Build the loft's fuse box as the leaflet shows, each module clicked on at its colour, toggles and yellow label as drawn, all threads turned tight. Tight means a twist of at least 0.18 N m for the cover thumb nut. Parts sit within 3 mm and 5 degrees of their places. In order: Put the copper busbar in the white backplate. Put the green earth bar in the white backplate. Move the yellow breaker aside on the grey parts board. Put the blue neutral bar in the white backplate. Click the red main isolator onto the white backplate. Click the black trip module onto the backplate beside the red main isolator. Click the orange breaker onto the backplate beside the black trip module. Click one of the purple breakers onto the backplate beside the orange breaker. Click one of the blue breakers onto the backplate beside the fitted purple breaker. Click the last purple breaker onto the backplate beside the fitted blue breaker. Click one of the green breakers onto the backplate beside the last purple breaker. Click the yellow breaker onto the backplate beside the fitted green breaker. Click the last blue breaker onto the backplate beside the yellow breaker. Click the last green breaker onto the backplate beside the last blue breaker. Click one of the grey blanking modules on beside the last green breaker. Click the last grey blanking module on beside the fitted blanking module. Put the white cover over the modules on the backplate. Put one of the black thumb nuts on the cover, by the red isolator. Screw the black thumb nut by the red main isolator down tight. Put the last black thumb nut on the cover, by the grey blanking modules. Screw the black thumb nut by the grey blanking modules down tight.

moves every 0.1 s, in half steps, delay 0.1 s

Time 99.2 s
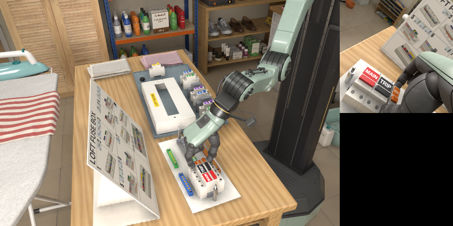C536 R518663409501600500406501465022t521528648i521585650m508554576r487551567e593625492

R502498500t500499500i501500500
Ri501501500
Rt501499500
Ri500499500
Rt500497500i500501500
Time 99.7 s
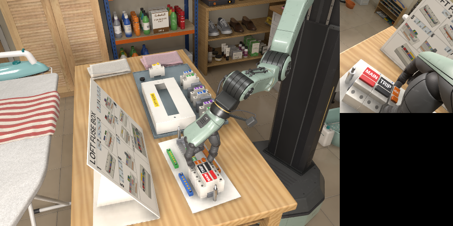C536 R518662409501600500406501465025t520527648i521588650m508554576r487551567e593625492

Rt500491500i500506500m500499504r500499504
Ri499509500m500499508r500497507
Rt499495500i499506500m500498509r500497508
R500496502i499501500m500500507r500499507
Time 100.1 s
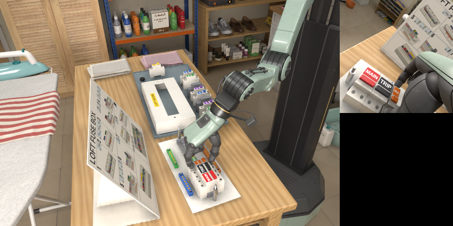C536 R518662409501600500406501465034t520520648i520593650m508553580r487550571e593625492

R500476506i500498500m500500505r500500506
R503454518m500501504
R508452548500502500500t500501500
R514466579500504500500i500499500
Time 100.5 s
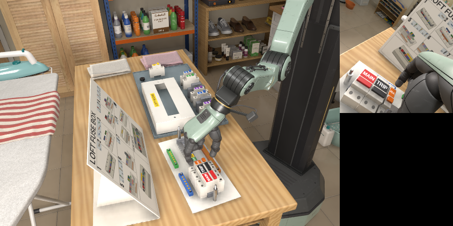C536 R518657411501600500406501465036t519518648i520594650m508552588r487548579e593625492

R516482597500504500500
R517494601502504500500
R517502601
R516504599502504498500
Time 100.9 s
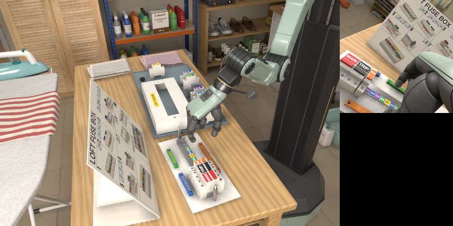C536 R522652430500600499405500468035t520519648i520593650m508553589r487548579e598633504

R519504601502504498500
R517502603502504500500
R517500601502504500500
R517502601502504500500
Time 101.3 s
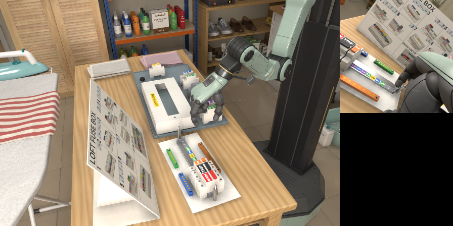C536 R526652452500600499404500471035t520519648i520593650m508553589r487548579e605640518

R517502601502504498500
R519502601502504498500
R516502599502504500500
R516504595502504500500
